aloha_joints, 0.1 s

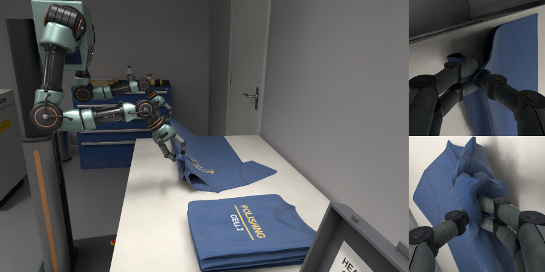R joints -18 17 116 8 -63 -156, 451 -312 125, 56 -6 -83, -80 24 -56, 0, tips 0 -10 146, 12 7 146, -12 7 146. L joints -10 10 112 11 -67 162, 493 264 133, 56 -6 -83, 76 -36 54, 0, tips 0 8 146, 12 -6 146, -12 -5 147. Torso joints 861. Base. Camera 252 -1380 559, 25 92 -31, 97 -26 2
[-0.170, 0.172, 1.946, 0.196, -1.171, 2.819, 0.00, 0.000, 0.008, 0.146, 0.012, -0.006, 0.146, -0.012, -0.005, 0.147, -0.317, 0.297, 2.027, 0.139, -1.106, -2.728, 0.00, 0.000, -0.010, 0.146, 0.012, 0.007, 0.146, -0.012, 0.007, 0.146, 0.861, 0.000, 0.000, 0.000]

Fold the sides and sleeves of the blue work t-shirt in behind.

[-0.245, 0.188, 1.958, 0.208, -1.076, 2.815, 0.00, 0.000, -0.020, 0.128, 0.012, 0.015, 0.135, -0.012, 0.017, 0.134, -0.389, 0.280, 2.029, 0.097, -1.005, -2.720, 0.00, 0.000, 0.019, 0.128, 0.012, -0.014, 0.135, -0.012, -0.015, 0.135, 0.861, 0.000, 0.000, 0.000]
